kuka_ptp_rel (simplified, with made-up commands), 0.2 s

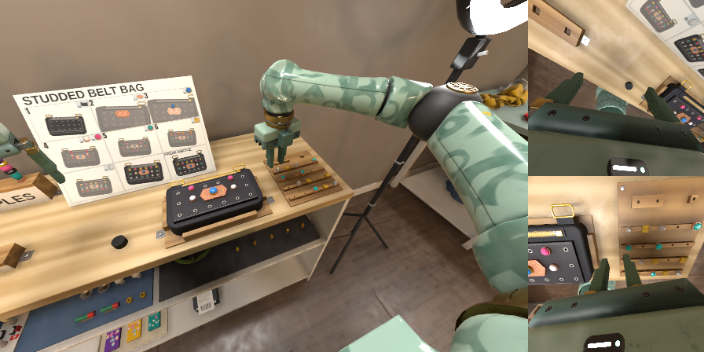R joints 105 40 -90 91 129 -111 77, 557 -216 938, 0 1 -100, 18 -98 -1, 25. L joints 104 47 -73 84 143 -139 111, 563 308 1021, 0 0 -100, 35 -94 0, 110. Torso joints 244. Base. Camera 183 -31 1282, 67 -27 -70, -37 -93 0

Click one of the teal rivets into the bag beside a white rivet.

R: PTP_REL {A1 -0.45, A2 2.03, A3 -0.84, A4 0.01, A5 -0.65, A6 1.43, A7 3.59}
